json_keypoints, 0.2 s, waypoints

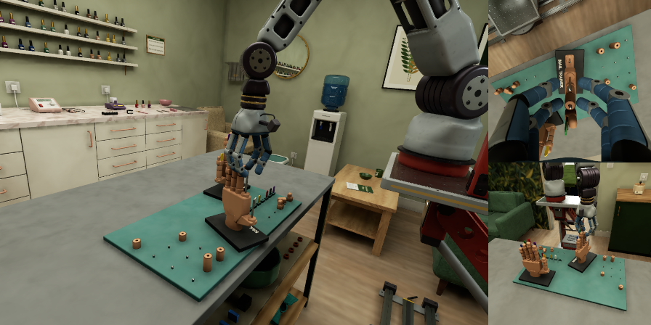R 580 323 206, 0 0 -100, 34 94 -1, 27, tips 18 -22 147, 18 21 146, -18 18 146, -18 -19 146. Camera 269 859 412, 49 -82 -30, -84 -53 9
{"arm": {"points": [580.1, 323.4, 326.2, 571.6, 301.0, 206.3, 587.5, 344.8, 206.0], "thumb": [18.4, -21.6, 146.6], "index": [18.4, 21.0, 146.3], "middle": [-18.4, 18.4, 145.6], "ring": [-18.4, -18.5, 145.6]}}

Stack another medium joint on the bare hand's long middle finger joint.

{"arm": {"points": [580.1, 323.4, 326.8, 571.4, 299.9, 206.9, 588.1, 346.1, 206.6], "thumb": [18.4, -22.6, 146.6], "index": [18.4, 22.6, 146.3], "middle": [-18.4, 23.4, 146.6], "ring": [-18.4, -21.6, 145.5]}}
